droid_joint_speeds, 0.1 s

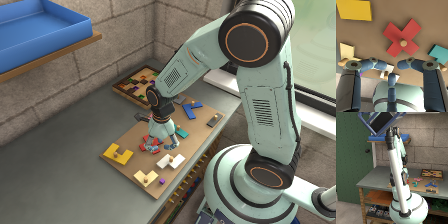R joints 91 17 133 19 34 94, -30 -342 56, 0 3 -100, -93 37 1, 26, tips 0 -21 132, 18 11 133, -18 10 132. Torso joints 196. Base. Camera 430 -88 737, -64 -33 -69, -51 86 7

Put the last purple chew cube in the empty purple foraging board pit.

[-0.56, -0.28, 0.38, 0.35, -0.14, 0.71, 0.82, 0.000, 0.000, 0.000, 0.000, 0.000, 0.000, 0.000, 0.000, 0.000, 0.000, 0.000, 0.000, 0.00]
